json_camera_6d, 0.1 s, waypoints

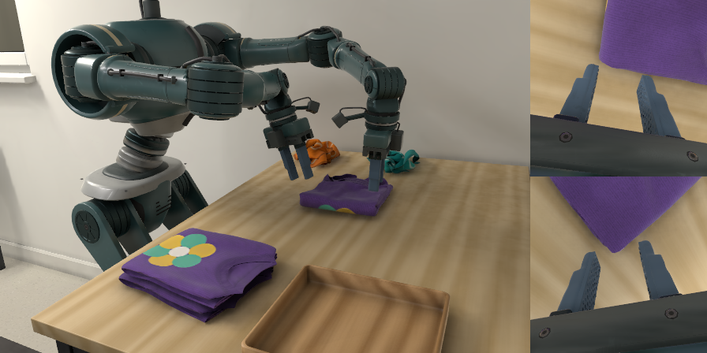R 80 -6 1042, 32 93 18, 60 -5 -80, 40. L 236 9 977, 2 92 40, 39 -38 84, 40. Base. Camera 1203, -4 -95 -31
{"right": {"position": [0.080, -0.006, 1.042], "rotation": [0.739, -0.360, 0.570, 0.596, -0.048, -0.802], "gripper": 0.040}, "left": {"position": [0.236, 0.009, 0.977], "rotation": [-0.923, -0.139, 0.359, 0.385, -0.377, 0.842], "gripper": 0.040}, "base": [0.000, 0.000, 0.000]}

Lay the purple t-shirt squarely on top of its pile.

{"right": {"position": [0.082, 0.001, 1.041], "rotation": [0.854, -0.367, 0.369, 0.417, 0.059, -0.907], "gripper": 0.040}, "left": {"position": [0.234, 0.014, 0.978], "rotation": [-0.923, -0.142, 0.358, 0.385, -0.372, 0.844], "gripper": 0.040}, "base": [0.000, 0.000, -0.001]}
